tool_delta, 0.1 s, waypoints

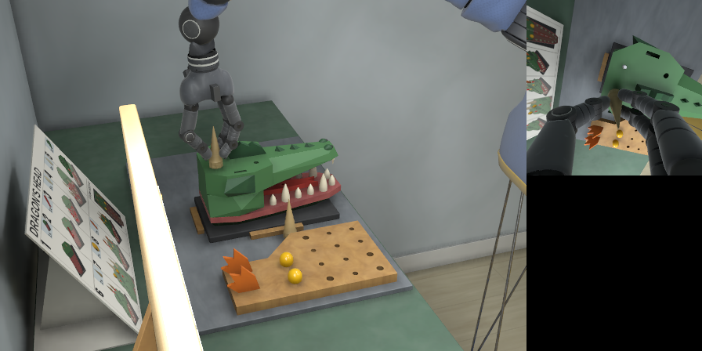R -123 601 1194, 3 100 0, 87 -3 50, 10, tips 0 -18 176, 15 15 177, -15 15 178. Base. Camera 809, -2 49 87, 100 3 0

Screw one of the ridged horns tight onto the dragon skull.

R501501500501498570490t500512496i500493497m500491497 B500500500
